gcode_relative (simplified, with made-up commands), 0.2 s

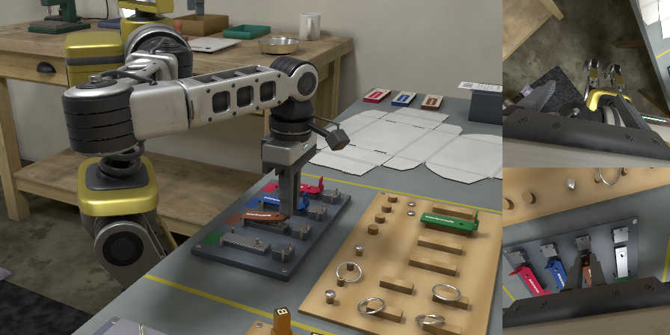R 215 -415 58, 0 0 -100, -67 -74 0, 14. L 180 214 303, 0 0 -100, 0 -100 0, 110. Base. Camera -52 -1162 457, 24 89 -39, 96 -26 0

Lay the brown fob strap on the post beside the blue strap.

T1 G91 G1 X1.0 Y-0.2 Z-3.4 A0.0 B0.0 C0.7 S9.5
